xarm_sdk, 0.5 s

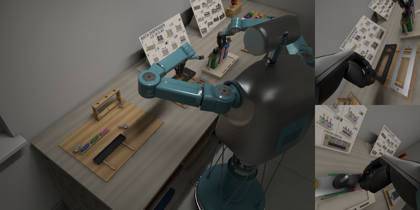R 638 -269 167, 0 0 -100, 95 -30 0, 24, tips 15 28 124, 24 67 125, 6 68 125. L 480 169 227, 0 0 -100, -98 20 0, 25, tips 15 -28 124, 24 -68 125, 6 -68 124. Base. Camera -466 845 1139, 61 -35 -72, -49 -87 1
right.set_servo_cartesian([638.3, -269.0, 167.1, -179.7, -0.2, 72.5])
right.set_gripper_position(215)
right.move_thumb(14.7, 28.0, 123.7)
right.move_index(23.8, 66.7, 124.9)
right.move_middle(6.5, 67.9, 124.7)
left.set_servo_cartesian([479.6, 169.5, 227.0, -180.0, 0.0, -101.6])
left.set_gripper_position(218)
left.move_thumb(14.9, -28.1, 123.7)
left.move_index(23.6, -67.6, 125.0)
left.move_middle(6.0, -67.8, 124.4)
base.move(0.0, 0.0, 0.0)

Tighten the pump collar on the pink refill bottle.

right.set_servo_cartesian([639.1, -268.3, 167.1, -180.0, 0.1, 17.0])
right.set_gripper_position(86)
right.move_thumb(18.3, 53.7, 114.2)
right.move_index(21.6, 53.3, 120.8)
right.move_middle(6.0, 54.5, 119.3)
left.set_servo_cartesian([479.9, 169.9, 226.5, -180.0, -0.1, -101.6])
left.set_gripper_position(85)
left.move_thumb(17.2, -46.4, 118.1)
left.move_index(22.1, -57.3, 122.0)
left.move_middle(6.4, -59.7, 122.1)
